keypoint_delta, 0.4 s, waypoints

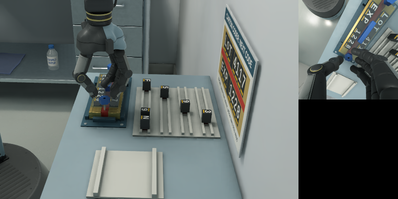R -111 476 842, 0 100 0, 88 0 48, 34, tips 0 -26 176, 30 17 176, 0 31 179, -30 18 176. Base. Camera 572, 1 52 85, 100 -2 0

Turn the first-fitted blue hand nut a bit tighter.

R502497532525499470473500528t500495500i500511502m500498499r500511502 B500500500
